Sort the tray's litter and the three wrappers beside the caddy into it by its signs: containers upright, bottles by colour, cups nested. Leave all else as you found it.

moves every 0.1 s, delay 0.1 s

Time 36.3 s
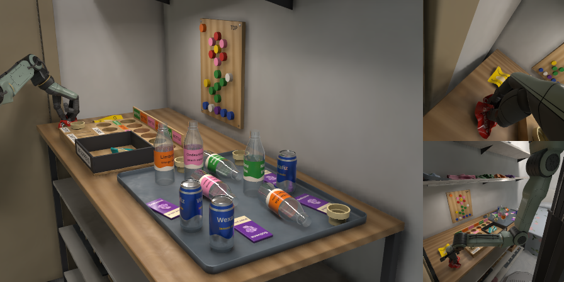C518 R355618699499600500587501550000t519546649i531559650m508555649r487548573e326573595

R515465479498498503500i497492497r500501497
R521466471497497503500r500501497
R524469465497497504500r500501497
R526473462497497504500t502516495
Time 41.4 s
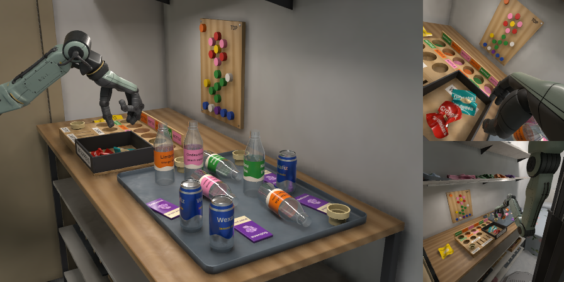C518 R437588581500600500581500559046t520523648i530589650m508589650r487549580e341574570

R536476467500504500500
R537477467499504500500
R538479467499504499500
R538484467500504499500
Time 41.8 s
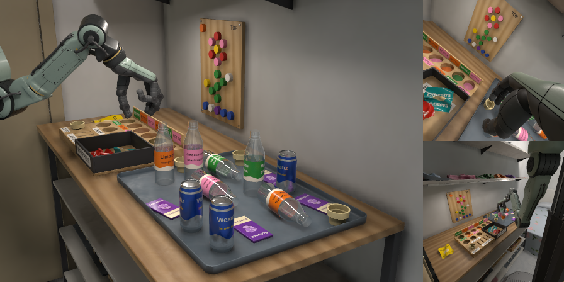C518 R453578566500600500584500554046t520523648i530589650m508589650r487549580e361568563

R536489467500504499500
R530498473499503499500
R521505481499502500500
R510506491
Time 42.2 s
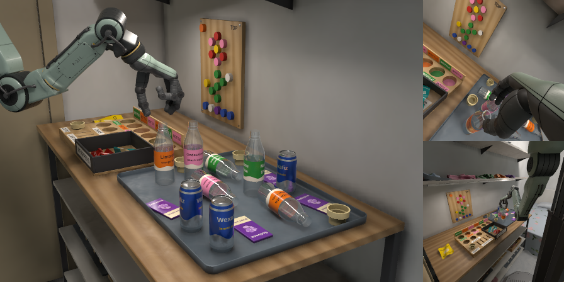C518 R467577554499600501587500550046t520523648i530589650m508589650r487549580e372562557

R503502498
hold
hold
R500506502
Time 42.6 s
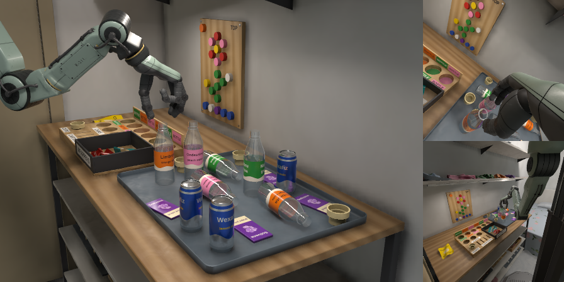C518 R467577554500600500587500550046t520523648i530589650m508589650r487549580e372562557

R501512503t500502500i500499500m500498500
R501514502t500505500i500496500m500495500
R500514501500500499500m500495500
R499514500t500504500i500496500m500495500
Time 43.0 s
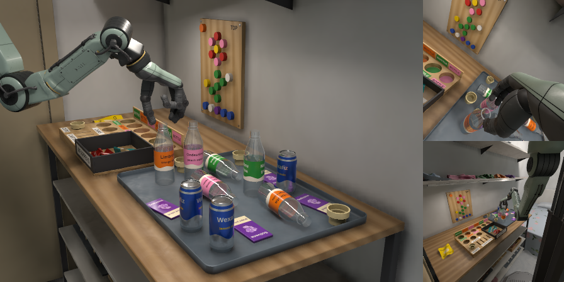C518 R468584555500600500587500550038t520528648i530585650m508584650r487549580e370564558

R499512500t500503500i500496500m500495500
R500507500t500503500i500496500m500495500
Rt500503500i500496500m500495500
Rt500503500i500496500m500495500
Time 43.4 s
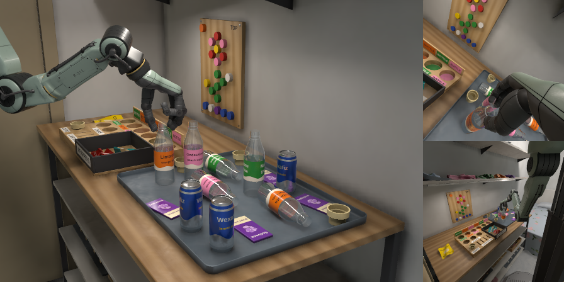C518 R468586555501600500587499550029t520531648i530580650m508578650r487549580e369564558

Rt500503500i500496500m500495500
Rt500504500i500496500m500495500
Ri500496500m500495500
Rt499504500i500496500m500495500
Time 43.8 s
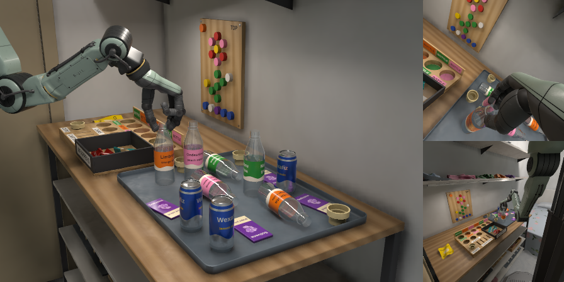C518 R468586555501600500587499550021t520534649i530575650m508573650r487549580e369564558

Rt499499500i500496500m500500499
Ri500496500
Ri500496500
R500499500i500495500
